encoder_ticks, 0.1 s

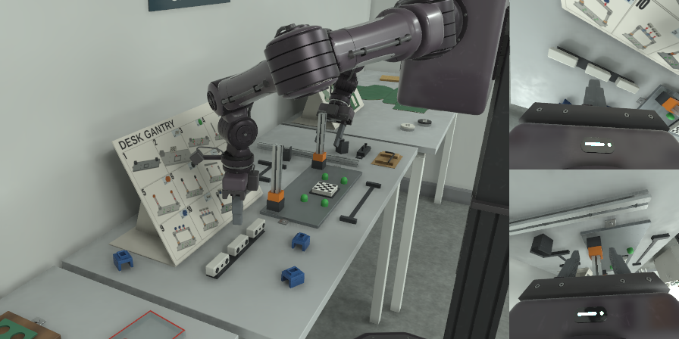R joints 88 73 -127 97 -35 27 -149, 409 -294 863, 4 58 -82, -100 10 2, 56. L joints 77 69 -102 107 -68 -11 147, 396 326 873, 0 0 -100, 34 -94 0, 0. Torso joints 798. Base. Camera -75 1174 1399, 42 -82 -39, -89 -46 2
3053,2883,607,3152,1644,2352,356,56,2922,2834,887,3270,1277,1919,3716,0,798,0,0,2048

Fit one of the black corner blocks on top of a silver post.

3097,2923,616,3173,1534,2226,429,56,2922,2833,887,3269,1277,1919,3716,0,797,0,0,2048
